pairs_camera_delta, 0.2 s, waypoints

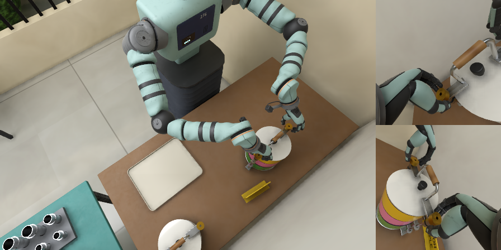R 276 117 829, 4 42 90, 95 27 -17, 32, tips 13 17 104, 18 62 105, 4 62 105. L 415 5 870, 5 43 90, -76 -57 31, 33, tips 13 -17 105, 18 -62 106, 4 -62 106. Base. Camera 1020, -6 -42 -90

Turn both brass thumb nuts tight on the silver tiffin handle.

R: position x=+0 y=+0 z=-1 rotation rx=-1.0 ry=-7.4 rz=-17.2 grip=-3 thumb thumb_x=+0 thumb_y=+3 thumb_z=+0 index index_x=+0 index_y=-2 index_z=+0 middle middle_x=+0 middle_y=-3 middle_z=+0 | L: position x=-1 y=+0 z=+0 rotation rx=-0.8 ry=-7.9 rz=-17.2 grip=-5 thumb thumb_x=+0 thumb_y=-4 thumb_z=+0 index index_x=-1 index_y=+5 index_z=+0 middle middle_x=+0 middle_y=+4 middle_z=+0
